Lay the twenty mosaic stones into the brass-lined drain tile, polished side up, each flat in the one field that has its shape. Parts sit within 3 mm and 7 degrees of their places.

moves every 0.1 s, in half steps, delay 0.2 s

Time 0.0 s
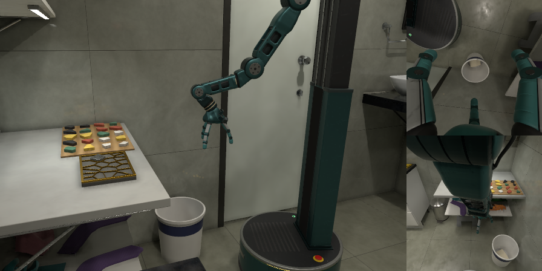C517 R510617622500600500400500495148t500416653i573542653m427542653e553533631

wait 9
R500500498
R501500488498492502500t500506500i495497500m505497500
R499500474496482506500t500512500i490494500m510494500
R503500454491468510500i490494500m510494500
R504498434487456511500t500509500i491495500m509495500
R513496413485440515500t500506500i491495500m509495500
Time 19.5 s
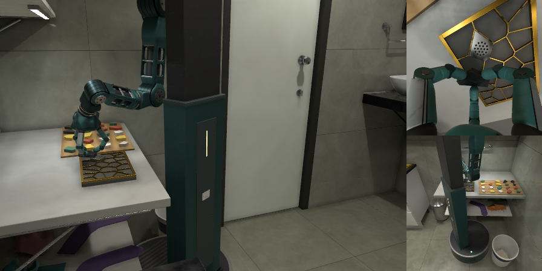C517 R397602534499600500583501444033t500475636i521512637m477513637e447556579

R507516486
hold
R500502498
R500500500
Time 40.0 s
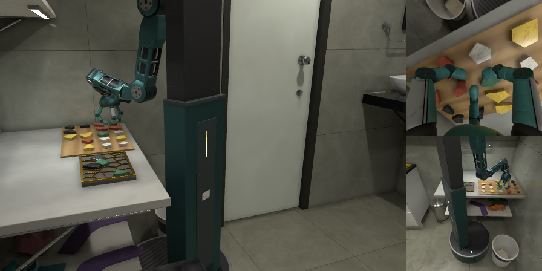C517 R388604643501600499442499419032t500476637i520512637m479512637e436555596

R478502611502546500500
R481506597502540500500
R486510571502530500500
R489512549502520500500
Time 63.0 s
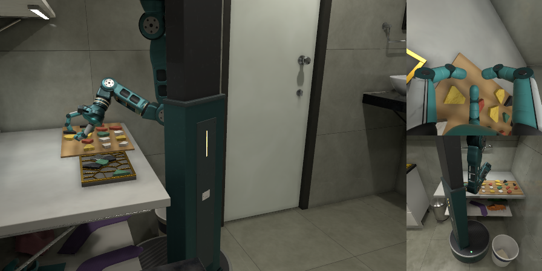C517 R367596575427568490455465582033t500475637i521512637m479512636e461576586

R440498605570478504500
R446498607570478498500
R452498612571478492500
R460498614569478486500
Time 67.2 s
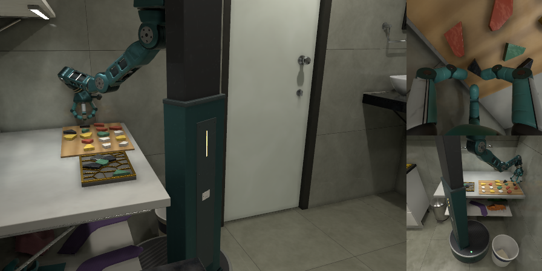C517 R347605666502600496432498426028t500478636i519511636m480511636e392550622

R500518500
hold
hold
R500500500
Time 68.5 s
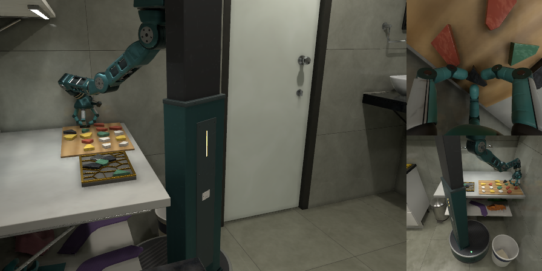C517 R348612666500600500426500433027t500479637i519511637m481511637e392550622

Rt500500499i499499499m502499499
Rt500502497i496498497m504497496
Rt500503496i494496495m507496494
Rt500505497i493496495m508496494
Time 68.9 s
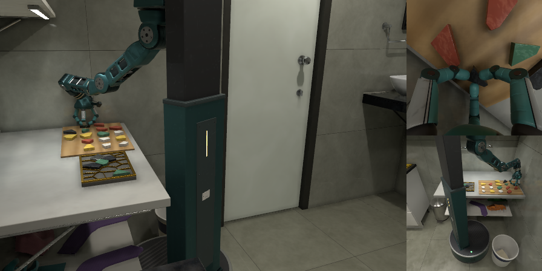C517 R348612666500600500426500433022t500481637i516510637m483510638e392550622

R500498500t500503499i494496496m507496496
R500492500t500502499i495497496m506497496
R500482500
R500466500500496500500
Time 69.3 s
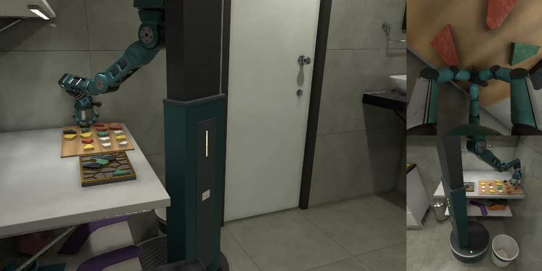C517 R348612666500600500426500433021t500482636i516509637m483510637e392550622

R500454500500488500500i495497497
R500460500500474500500
R502472500500464498500
R502486500500462498500
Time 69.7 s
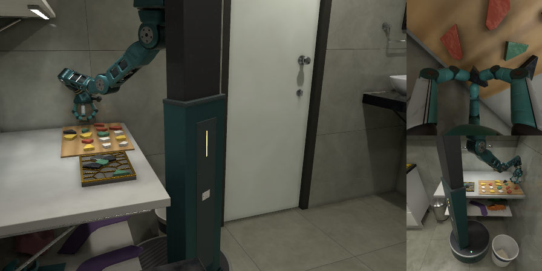C517 R348605666500600500430500428021t500482636i517510636m483510637e393551621

R500496500500468500500
R500500500500478500500
R500500500500488500500
R500500500500494500500
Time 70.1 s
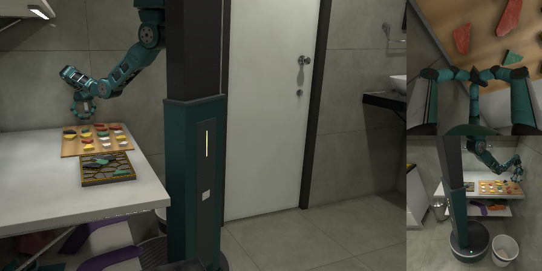C517 R348602666500600500450501413021t500482636i517510636m483510637e395556619

hold
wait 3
R500502500
Re502492500
Re502484500
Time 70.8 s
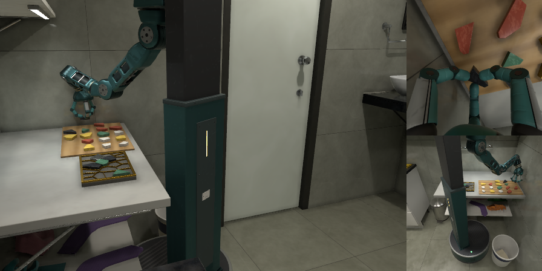C517 R348602666501600500454501411021t500482636i517510636m483510637e396556619

Re504476498
Rt500501500i494497497e504472498
Re504466498
Re504464498
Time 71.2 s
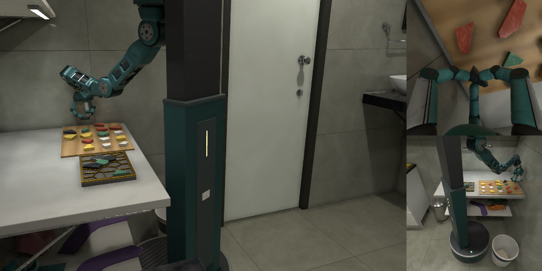C517 R348602666501600500454501411021t500482636i517510636m483510637e397553618

Ri494497496m507497495e502462500
Ri494498496m507497495e502462500
Rm507497495e500460500
Ri494498497m506497496e500460502
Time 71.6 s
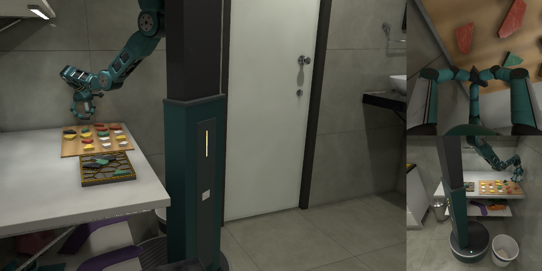C517 R348602666501600500454500411021t500482636i516509636m484509637e397546618

Ri494498497m506497496e498462502
R500498500i494498497m506497496e498468502
Ri494498497e498476502
Ri494498497
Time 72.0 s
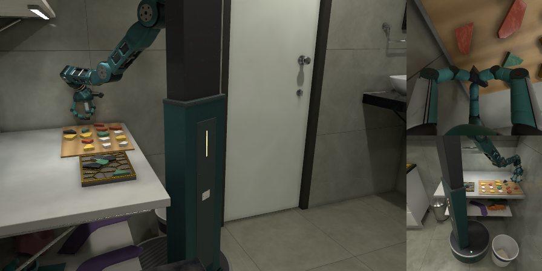C517 R348602666501600500454500411021t500482637i516509636m484509637e397537618

R500498500i494498497e500492500
Ri494498497
Ri494498497
Ri494498497
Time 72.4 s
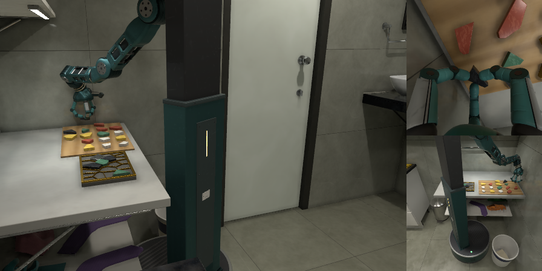C517 R348602666501600500454501411021t500482637i516510636m484509637e396533619

Ri494498497
Ri494498497m507497496
R498498498500506502500i494498497m507497496
R496496494502516504500m507497495
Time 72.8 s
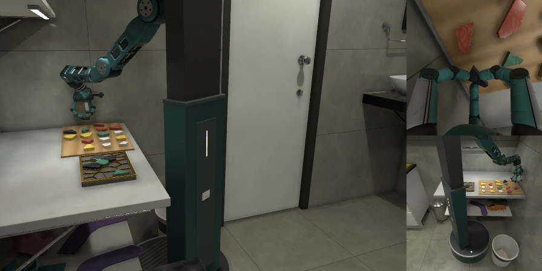C517 R348602666500600500454501411021t500482637i517510636m484509637e396533619

R491494485504530508500m507497495
R487494477505546514500i494498496m507497495
R486490463509558525500i494498496m507497495
R489488451510566537500i494498496m507497495
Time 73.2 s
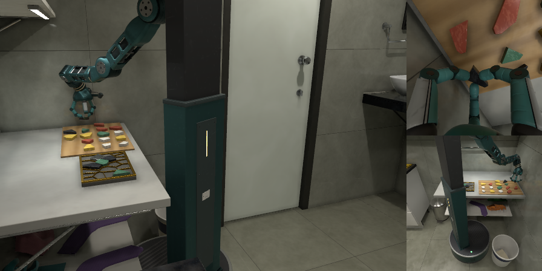C517 R347602665497600502444500417021t500482637i517510636m484509637e396533618

R493486446511562549500i494497496m507497495
R497484448509554559500t500502499i493497496m508497495
R501484444503552562500t500503498i492496495m509496494
R504486430489554563500i492496495m509496494
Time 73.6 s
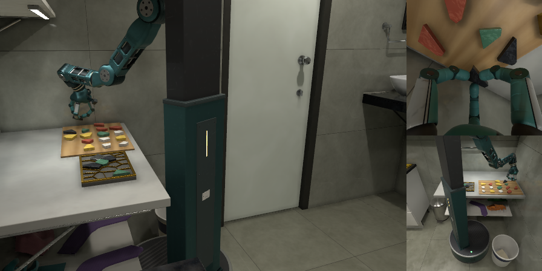C517 R343599656475595516415486450021t500482637i517510636m484509636e403542610

R509490416473558561500i492496495m509496494
R513494405455560550500i492496495m509496494
R522496395442560539500i492496495m509496494
R532498388432558530500i492496495m509496494
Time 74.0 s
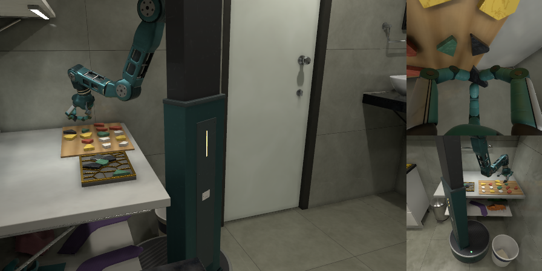C517 R343596641444578528418444489021t500482637i517510636m484509636e421555599

R540500388429554524500i492496495m509496494
R548500390427552516500i492496495m509497494
R556502393429552508500i492496495m509497494
R564504397432552498500i492496495m509497494
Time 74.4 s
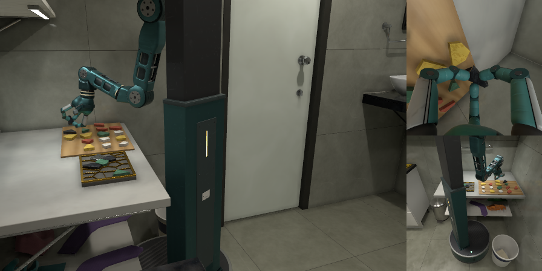C517 R349595617436574520441436550021t500482637i517510636m484509636e436560593

R569506402433554486500i492496495m509497494
R571508410439556473500i492496495m509497494
R573510418448554461500i492496495m509497494
R570514426461554452500i492496495m509497494
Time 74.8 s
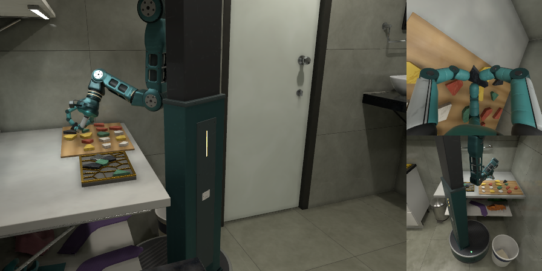C517 R363596594442581506471472592021t500482637i517510636m484509636e452562587

R570516436473554446500i492496495m509497494
R573516440483556447500i492496495m509497494
R583516444491558453500i492496495m509497494
R593512447496562466500i492496495m509497494
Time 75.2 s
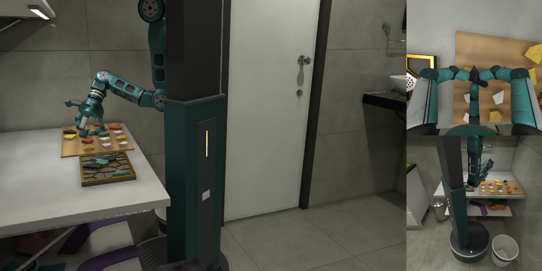C517 R382599576478597498514505599021t500482637i517510636m484509636e461561586

R597510451499562478500i492497495m509497494
R588510463501556490500i492497495m509497494
R569510476498544498500i492497495m509497494
R551510485498532500500i492496495m509497494
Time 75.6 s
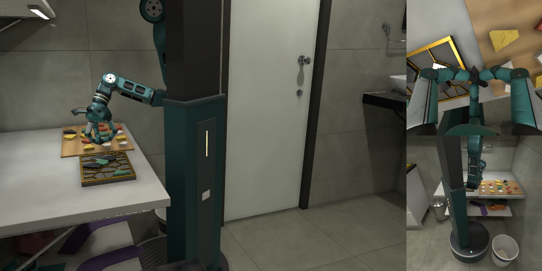C517 R402602565500600500556500583021t500482637i517510636m484509636e477558593

R535512490498522500500i492496495m509497494
R518514493500512500500i492497495m509497494
R510512497500506500500t500501499i494498497m507498496
R504506498i494498497m507498496
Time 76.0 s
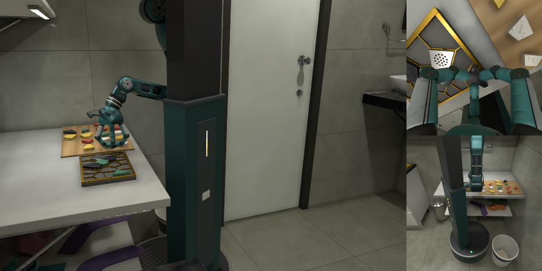C517 R411604562500600500572501569021t500482637i517510636m484509636e484554602

Ri494497497m507498496
Rm507498496
Rm507498496
R498504500i494497496m507498496
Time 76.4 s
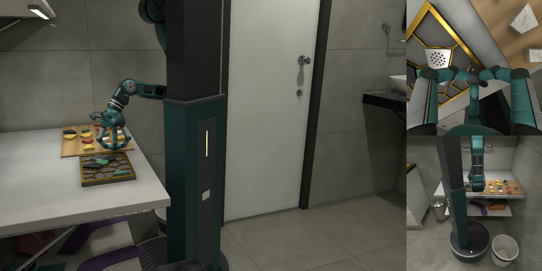C517 R412606562500600500574501567021t500482636i517510636m484509636e484554604

R498512500496496498500i493497496m507498496
R498518500494494496500i493497496m507498496
R500518500i493497496m507498496
R502514500i493497496m507498496
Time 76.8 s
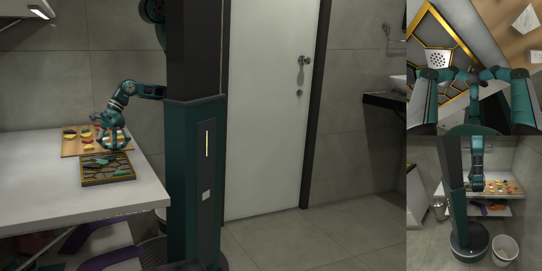C517 R412607562500600499573501568021t500482636i517510636m484509636e485554603

R502510500t500501500i493497496m507498496
R500508500i496498498m504499497
Rt500501500i499500500m501500500
Rt500499500i501500500m499500500
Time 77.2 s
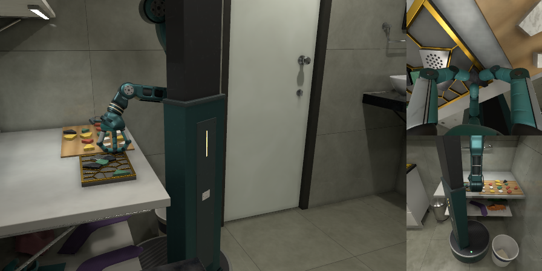C517 R412610562502600497572501569021t500482636i517510636m484509637e485554601

Rt500498500i502501500m499501500
R500498500t500497500i503501500m498501500
Rt500496500m497502500
hold
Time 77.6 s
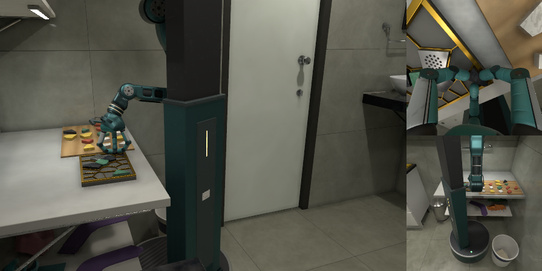C517 R412611562502600497572501569022t500481637i517510636m483510637e485554601

hold
hold
R498486502502500500500
R492474506504498500500t500498500i502501500m498501500
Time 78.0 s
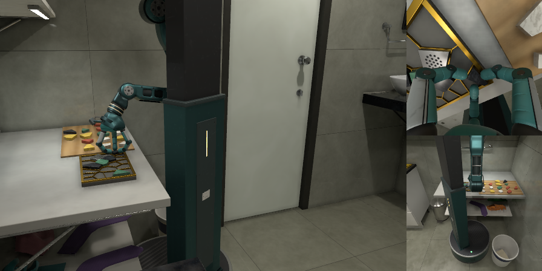C517 R412610562502600497572501569029t500477637i519511636m480511637e485554601

R473470523514490505500t500493500i507504500m494504500
R452470541528480510500t500489503i510506503m490506503
R433468560539472512500
R420468572545468513500m495503502
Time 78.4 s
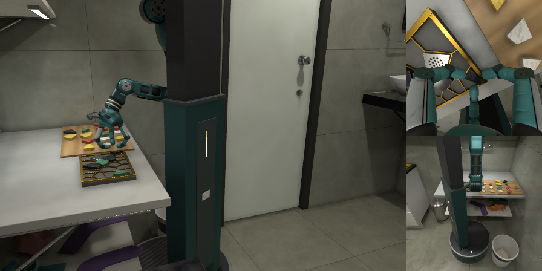C517 R408605565499600504569498573037t500473637i523513636m477513637e483555599

R414474579548464509500
R413480581550460505500
R411482583550456501500
R411484583548454499500
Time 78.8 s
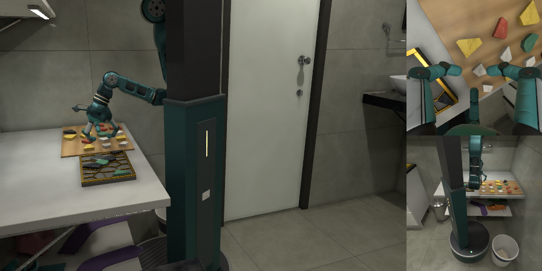C517 R389598585485591539546472584052t500466640i529517639m470517639e467560591

R411488583548454495500
R411490585547450491500
R411492585545446484500
R413494587543444478500
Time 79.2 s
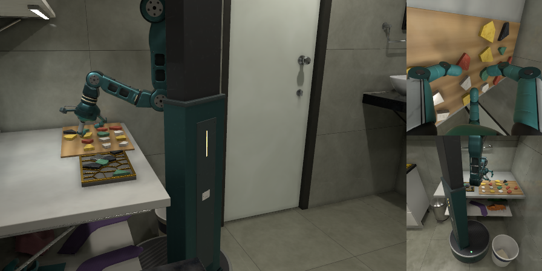C517 R371596601472576558519445581052t500466640i529517639m470517639e456562588

R417494590540442472500
R421496592536440466500
R431500592532436460500
R443502591524436455500
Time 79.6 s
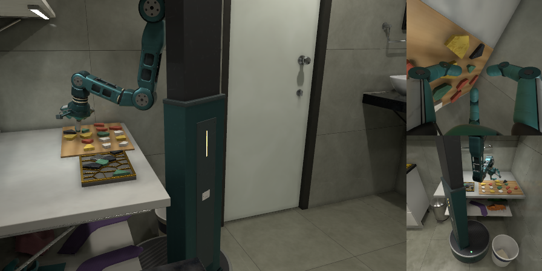C517 R353594621458564565476424560052t500466640i529517639m470517639e439561588

R459504592517438451500
R475504591511440449500
R495508590501440446500
R513512587493442444500
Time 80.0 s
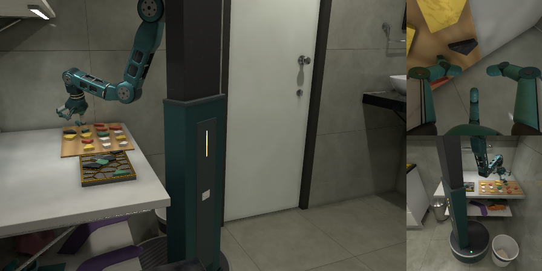C517 R342595641453570554430433525052t500466640i529517639m470517639e421556595

R535516586485442441500
R554520581479444439500
R566526570473452444500
R569530556471460452500
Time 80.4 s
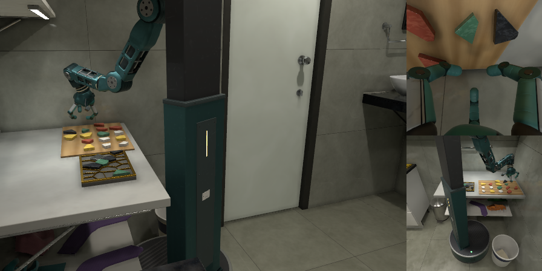C517 R347598659468590530405469492052t500466640i529517639m470517639e409547608

R562526541474470463500
R551520527480478471500
R533518514487488483500
R516514507494494492500
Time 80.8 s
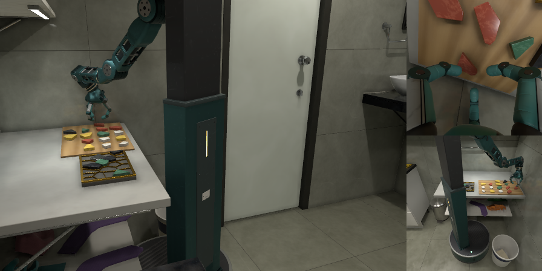C517 R362604670494600504405496469052t500466640i529517639m470517639e402536623

R504508500
R500502500
hold
hold
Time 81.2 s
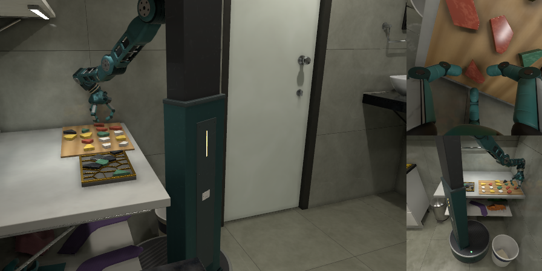C517 R365607671500600500407500464052t500466640i529517639m470517639e400531627

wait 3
Re504522496
Re508538494
Re508542494
Re504530496
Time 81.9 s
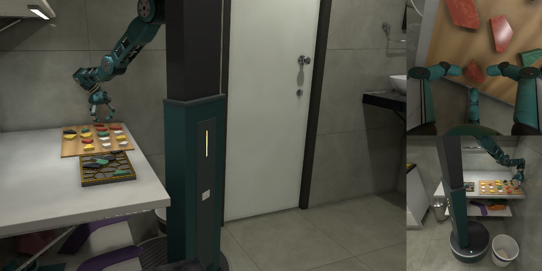C517 R365607671500600500406500465052t500466640i529517639m470517639e400533626

R500500500
hold
hold
hold
